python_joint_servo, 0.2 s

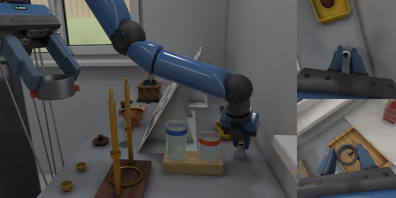R joints -38 0 129 -20 -84 -160, 489 7 338, 74 15 -66, 20 -98 0, 52. L joints 27 26 48 -32 -72 -89, 479 539 47, -16 48 -86, 95 31 0, 21. Torso joints 771. Base. Camera 840 -104 397, -75 60 -28, 63 78 -3
right.servo_j([-0.660, 0.007, 2.250, -0.343, -1.467, -2.794])
right.gripper.move(0.052)
left.servo_j([0.463, 0.450, 0.839, -0.551, -1.255, -1.549])
left.gripper.move(0.021)
torso.move(0.771)
base.move(0.000, 0.000, 0.000)

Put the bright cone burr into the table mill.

right.servo_j([-0.660, 0.006, 2.252, -0.344, -1.467, -2.794])
right.gripper.move(0.042)
left.servo_j([0.463, 0.436, 0.887, -0.545, -1.284, -1.567])
left.gripper.move(0.000)
